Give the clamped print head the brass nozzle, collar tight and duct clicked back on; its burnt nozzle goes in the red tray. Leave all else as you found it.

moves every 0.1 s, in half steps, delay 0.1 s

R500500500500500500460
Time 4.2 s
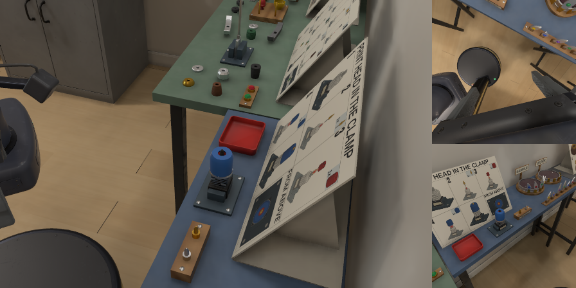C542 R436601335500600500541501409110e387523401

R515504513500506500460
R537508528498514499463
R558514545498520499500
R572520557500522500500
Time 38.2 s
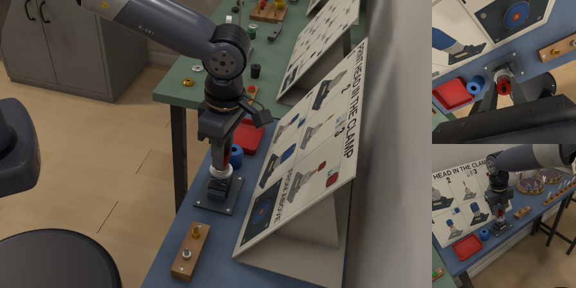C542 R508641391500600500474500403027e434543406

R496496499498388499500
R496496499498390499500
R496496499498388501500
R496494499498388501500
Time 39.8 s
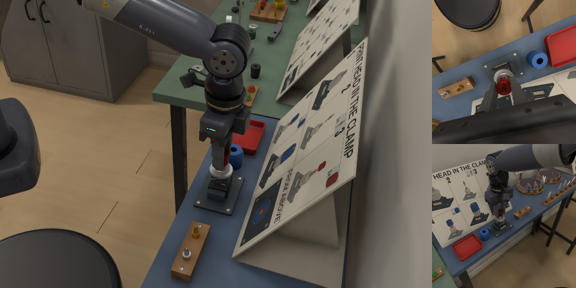C542 R508641392500600500538500592027e434543406

R499494498500500500510
R499494498500500500508
hold
R498500501
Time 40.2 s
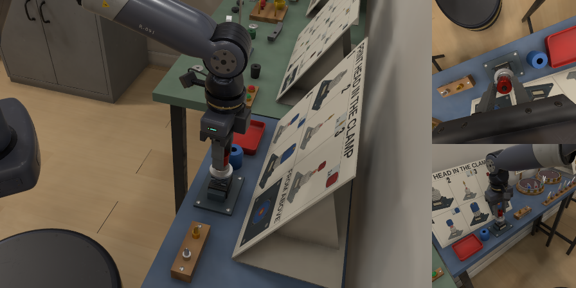C542 R508640391500600500538500592035e434543406

R498500501500508500500
R498500501500546500500
R498500499501588498500
R498500499501608498500
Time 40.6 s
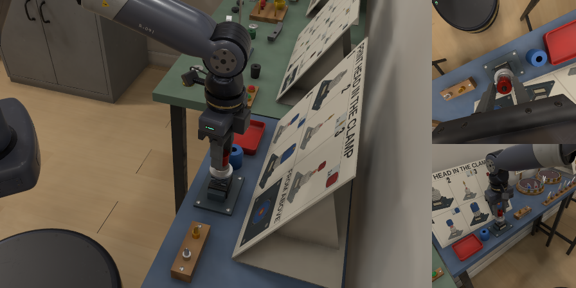C542 R508640391500600500559500581035e434543406

R498498499500610500500
R498498499500612500500
R500500500500612500500
R498500499500612500500
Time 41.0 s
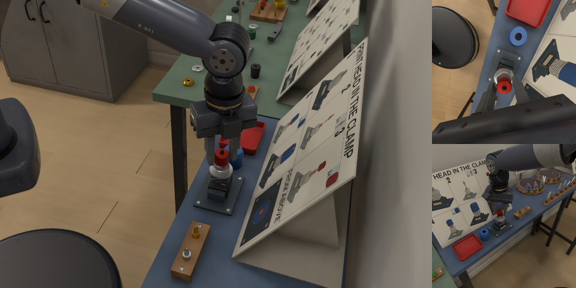C542 R508640391500600500599500511035e434543406

R498500501500612500500
R498498501501610498500
R500498500501612498500
R498498499502612501500
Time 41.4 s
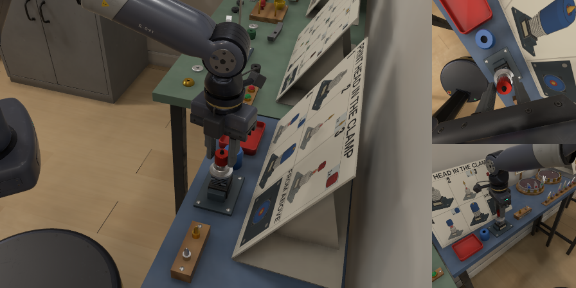C542 R508640391500600499575499433035e434542406

R498500499502612501500
R498500499500612500500
R498500499500610500500
R498498501501610498500
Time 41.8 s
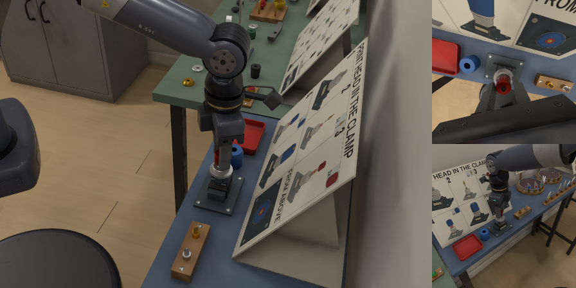C542 R508640391500600500501500400035e434543406

R498498499501612498500
R500498500500612500500
R500500500500612500500
R498500501501612498500
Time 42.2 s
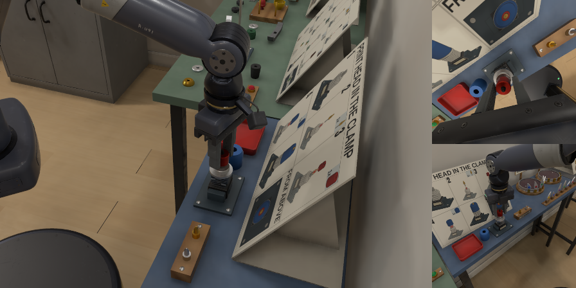C542 R508640391500600499426499433035e434543406

R498498499501610498500
R498498499502610499500
R498500499502612501500
R498500499500612500500
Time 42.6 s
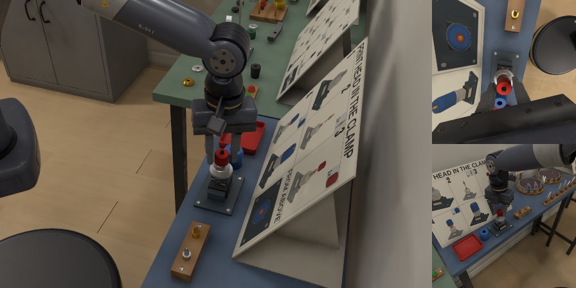C542 R508641391500600500400500510035e434543406

R500500500500612500500
R499498502501612498500
R498498499501612498500
R498498499500610500500
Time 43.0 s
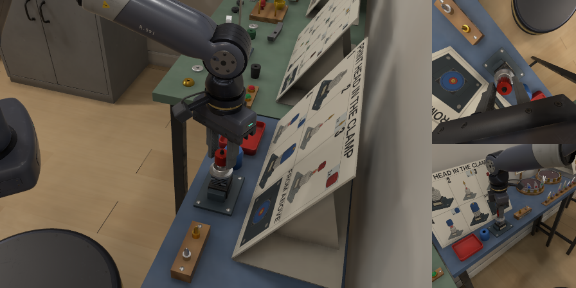C542 R508641391500600500441500581035e434543406

R498500499500604500500
R498500501500566500500
hold
hold
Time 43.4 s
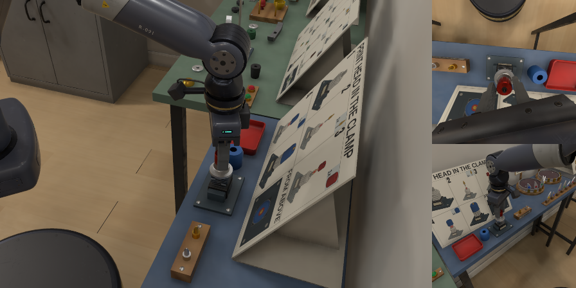C542 R508641391500600500497500600035e434543406

R500498500500500500465
hold
hold
hold
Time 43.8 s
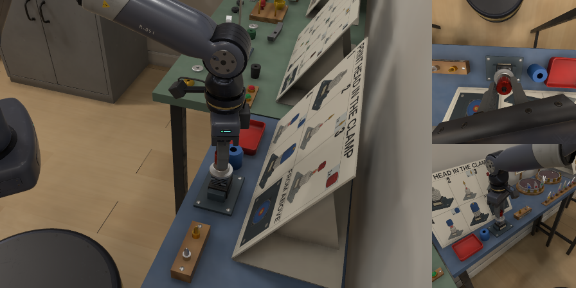C542 R508641392500600500497500600028e434543406

R498500499500492500500
R498498499500454500500
R498498499500416500500
R498498499500398500500
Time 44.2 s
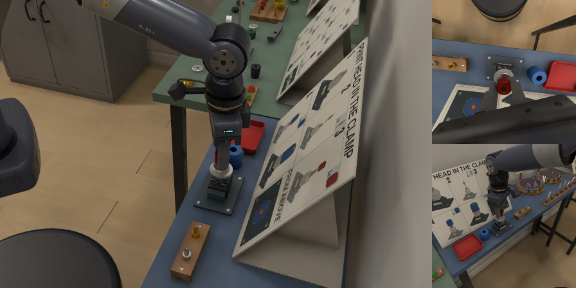C542 R508641392500600500474500597027e434543406

R498498499500394500500
R498498499498392499500
R498498499498394499500
R498498499500392500500
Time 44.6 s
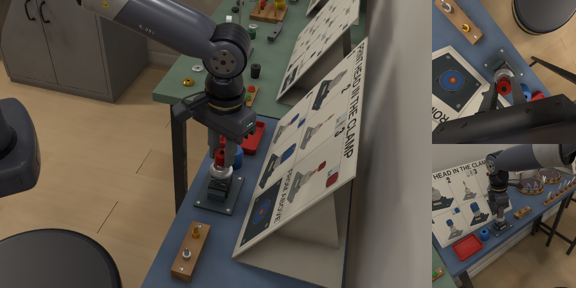C542 R508641392500600500413500550027e434543406

R498498499498394499500
R498498499498394499500
R498496499500394500500
R498496499500394500500
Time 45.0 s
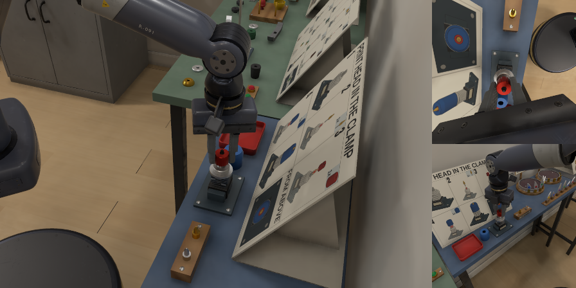C542 R508640392500600500404500472027e434543406

R498496499498394499500
R498496499498392499500
R498496499500394500500
R498496499500392500500
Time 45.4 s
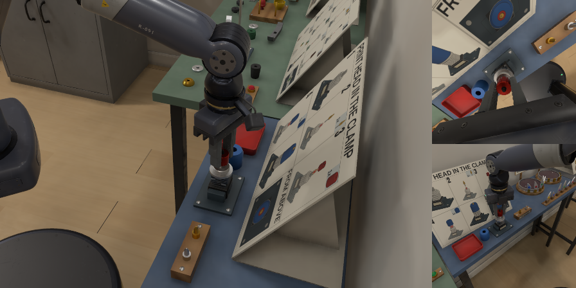C542 R508640392500600500453500412027e434543406

R498496499498392499500
R498496499498394499500
R498496499498394499500
R498494499498396499500
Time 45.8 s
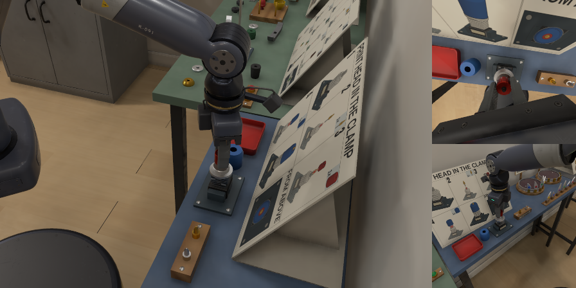C542 R508640391500600500531500405027e434542406

R498496499498400501500
R498498499499438502500
R498500499500478500500
hold
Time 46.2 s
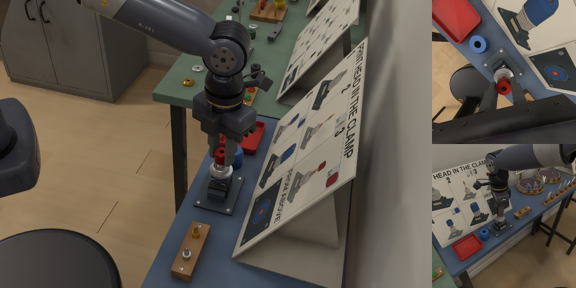C542 R508640391500600500577500437027e434543406

hold
hold
R498476501500516500500
R498454499500532500500
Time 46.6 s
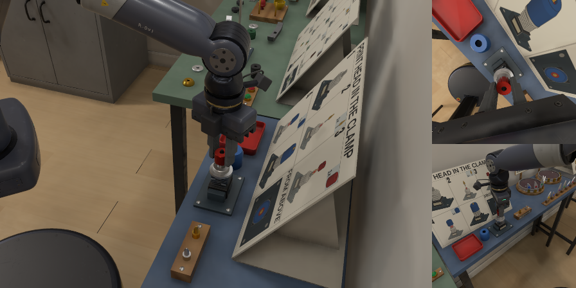C542 R508638391500600500574500433027e433542406

R499444498500538500500
R498450491502538501500
R499470477500538500500
R500494460500538500500
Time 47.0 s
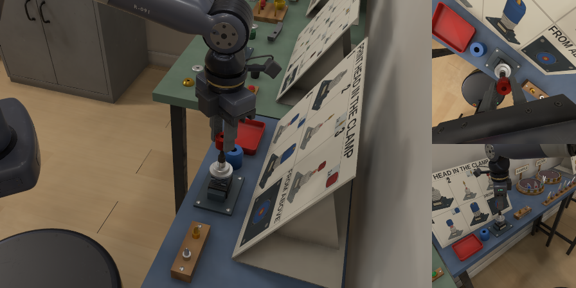C542 R508628389500600500552500415027e430540405

R503518442500538500500
R504530426500538500500
R502540419500538500500
R502548423501538498500
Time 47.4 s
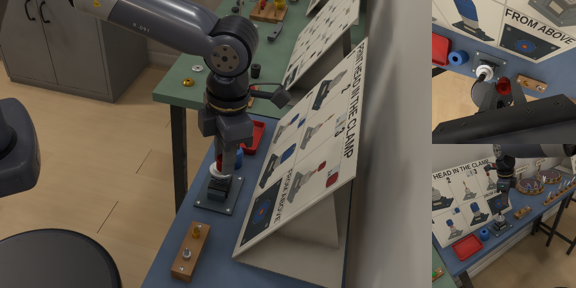C542 R509634374499600500526500403027e434544398

R503562436499538498500
R500574450498538499500
R499580470500538500500
R500582485500538500500
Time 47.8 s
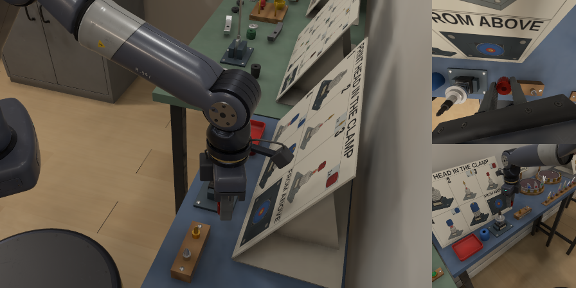C542 R509650363500600500497500400027e439552391

R499566496498538499500
R498546499498536499500
R498530501501526498500
R498520501501514498500
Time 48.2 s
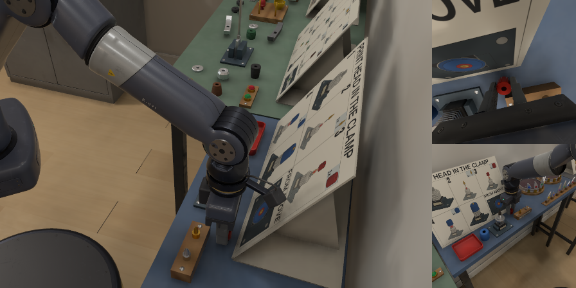C542 R509662363500600500472500404027e443557390

R498508501500506500500
R498502499500502500500
hold
hold
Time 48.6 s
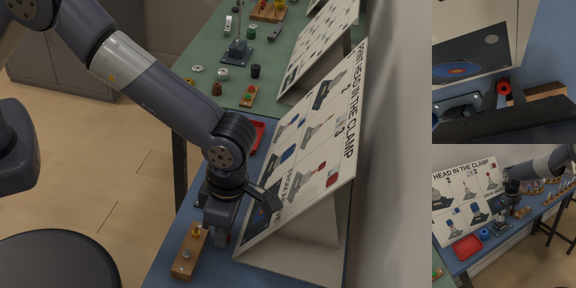C542 R509663362500600500469500405027e443557389

R500502500500500500515
hold
hold
R498498501
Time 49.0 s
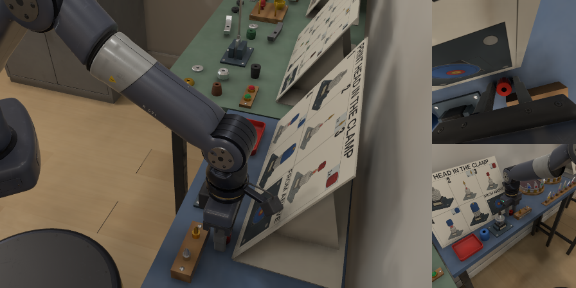C542 R509663362500600500469500405042e443558389

hold
hold
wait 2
R498466499
R498430501
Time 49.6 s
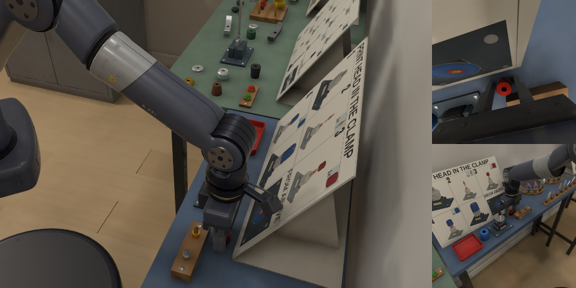C542 R509663363500600500469500405042e443556390

R498404508
R497396518
R497400543
R496418568
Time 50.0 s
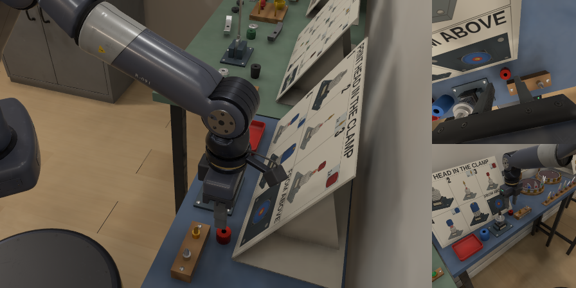C542 R509642365500600500469500405042e436547394

R496438591
R493458598500500500488
R494476588
R495496565
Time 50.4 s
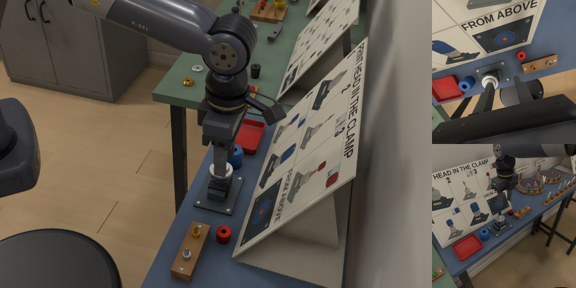C542 R508630384500600499469500405032e431540404

R497524537
R497546516
R499548502
R498536499
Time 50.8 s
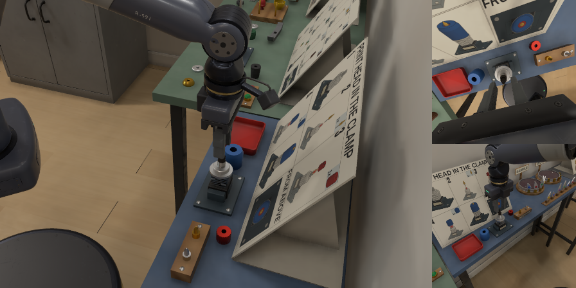C542 R508636391500600500469500405030e433542406

R498518499
hold
hold
R498498499500500500470
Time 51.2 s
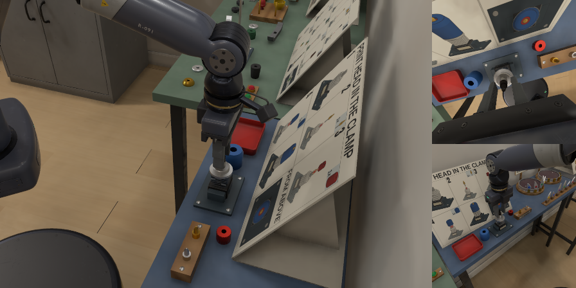C542 R508640391500600500469500405030e434542406

hold
hold
hold
hold
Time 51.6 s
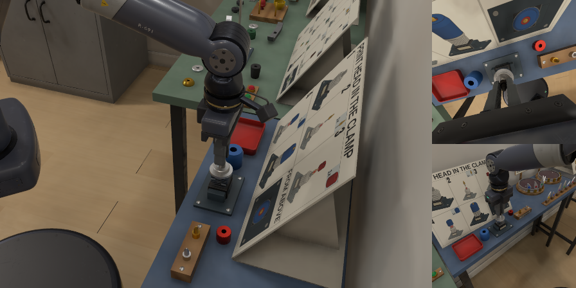C542 R508640391500600500469500405013e434542406

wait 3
R498478499
R498456501
R500448506
R504456516
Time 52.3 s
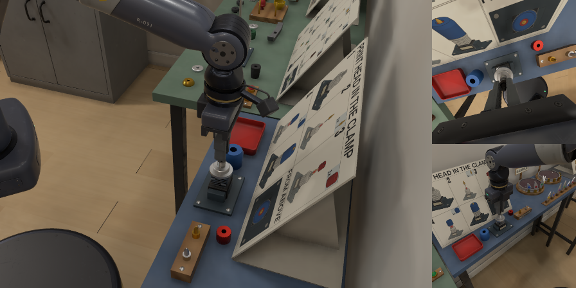C542 R508634392500600500469500405013e431540406

R510472536498500493500
R518490558496500486500
R523502576494500484500
R527504590495500482500
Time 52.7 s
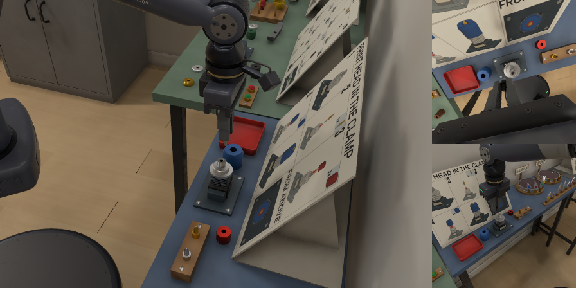C542 R511630401506600497469500405013e429538412

R528508594495500482500
R527514592495500482500
R528524588495500482500
R529532584495500482500
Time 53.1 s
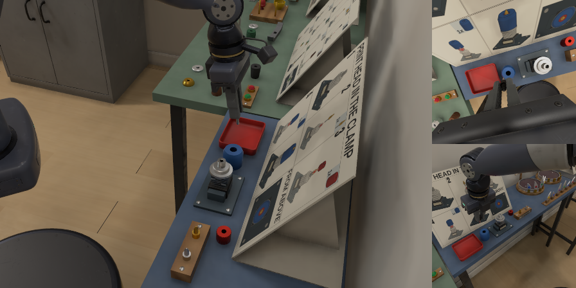C542 R517632421520598493469499405013e430539421

R525532570495498482500
R520528552495498482500
R510514528
R502502507501500496500
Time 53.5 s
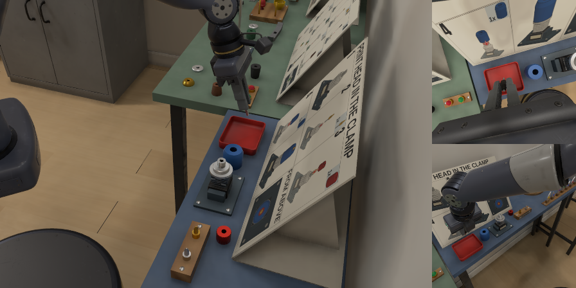C542 R523639435532594489470499405013e432541428

R499498498
hold
R500502500
R506520495
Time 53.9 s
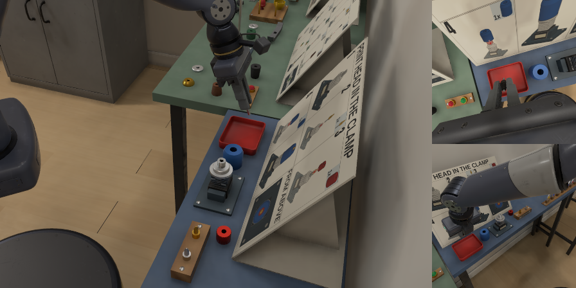C542 R523639435532594490469500405013e432541428

R511544493
R516560490
R517560491
R512550493
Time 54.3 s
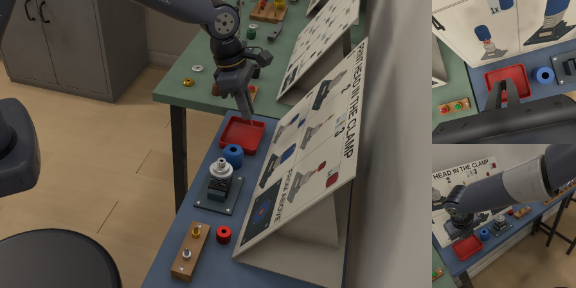C542 R526650434532594490469500405013e439547428

R506534495
R501516498
hold
R498498499
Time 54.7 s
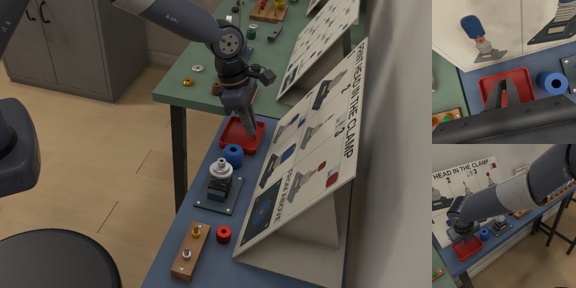C542 R527656433532594490469500405013e441550428

hold
R498498499498500499517
hold
hold
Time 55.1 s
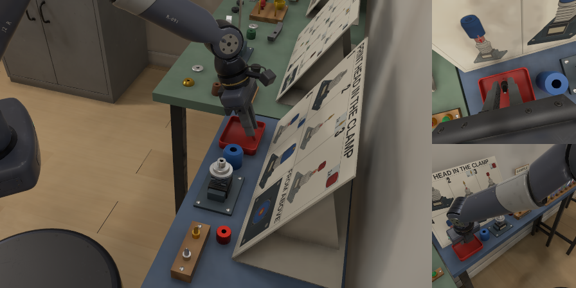C542 R527656433533594489469499405027e441550428

hold
hold
hold
hold
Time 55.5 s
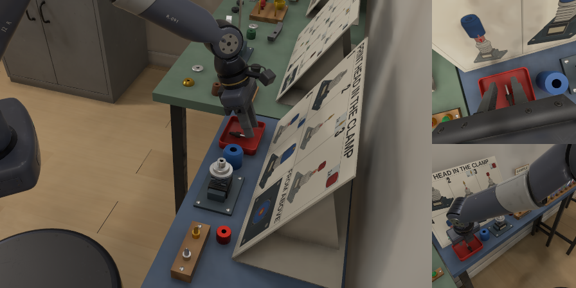C542 R527656433533594489469499405030e441550428

hold
hold
hold
R491468502
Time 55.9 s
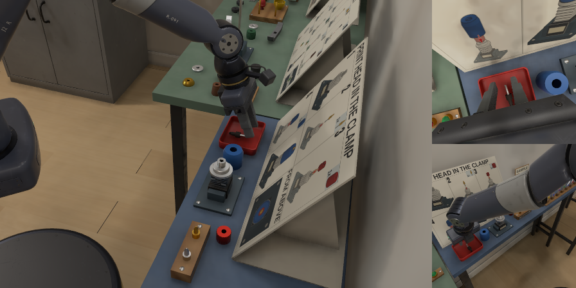C542 R527656433533594489469499405030e441550428

R483438501
R473422492503500503500
R468424476504500507500
R466440448503500511500
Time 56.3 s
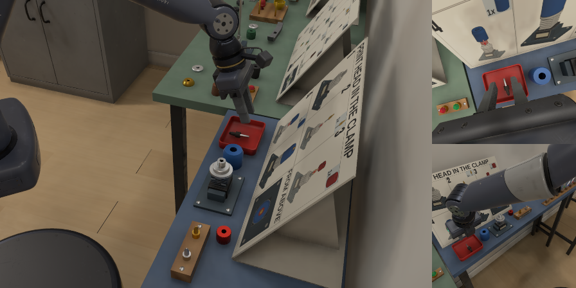C542 R522641431530595491469500405030e433542426

R463464422502500513500
R462482403504500514500
R462492397504500514500
R463496393504500514500
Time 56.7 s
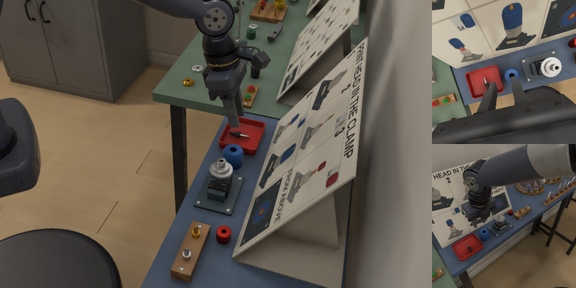C542 R515636412521598493469500405030e428538417

R463498395504500514500
R464496399502500513500
R464496397502502513500
R464504397502502513500
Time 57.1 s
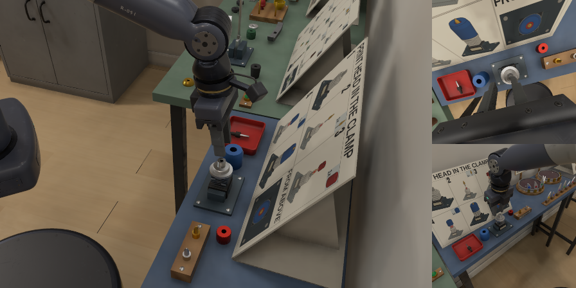C542 R507636390511599496469500405030e427537406

R464512397502500513500
R466524400504500514500
R468534405505500512500
R472538419502500509500
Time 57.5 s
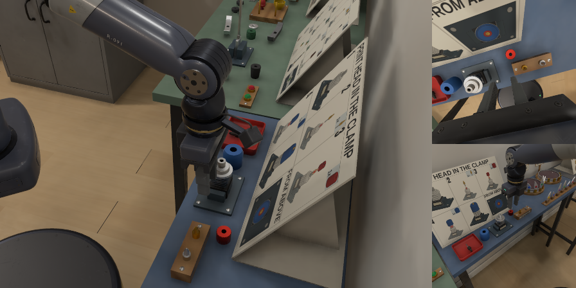C542 R499641368502600500469501405030e429541396

R480532435
R488518465
R495506490
hold
